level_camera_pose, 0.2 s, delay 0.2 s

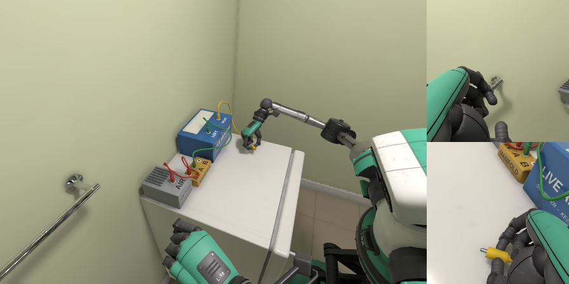R 184 677 780, 17 93 -32, -92 3 -39, 1, tips 16 35 106, 19 57 108, 6 45 63, -10 42 56, -22 41 51. L -57 411 191, -47 76 45, 55 65 -53, 14, tips 17 -27 107, 17 -67 108, 6 -43 74, -10 -41 66, -21 -39 60. Base. Camera 1553, -1 63 78, 100 1 0
R546669445517593468408503461001t500500500i500500500m500500500r500500500l500500500 L486603298453576545555565447014t500500500i500500500m500500500r500500500l500500500 B500500500

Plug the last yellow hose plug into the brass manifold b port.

R541647445512599490405509471000t504524484i505477483 L486603298453576545555565448014t500501500l501500499
